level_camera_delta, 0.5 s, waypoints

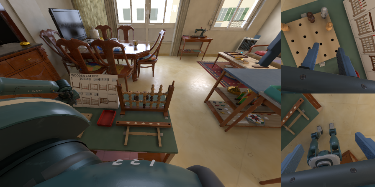R 305 70 156, 0 100 0, 86 0 -51, 110. L -469 473 430, -36 91 23, 56 2 83, 38. Base. Head 31 41. Camera 660, 0 65 76, 100 0 0

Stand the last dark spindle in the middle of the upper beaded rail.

R500500500 L404567492501461500501 B500500500
